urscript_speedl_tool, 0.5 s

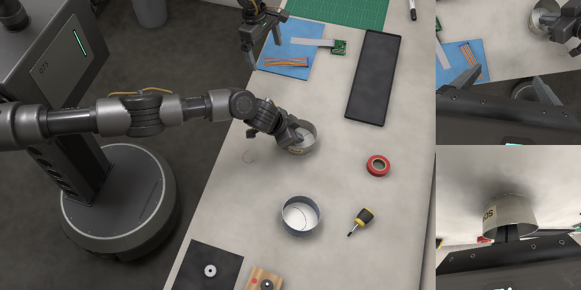R 174 1061 649, 57 81 15, -25 0 97, 2. L 83 913 849, 23 96 -18, -65 2 -76, 110. Camera 1088, -5 86 51, 100 6 0

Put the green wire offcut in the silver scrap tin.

speedl(in_tool([0.001, -0.001, 0.000, 0.00, 0.00, 0.00]), a=5) # right
rq_move(225) # right
speedl(in_tool([0.000, 0.000, 0.000, 0.00, 0.00, 0.00]), a=5) # left
rq_move(0) # left
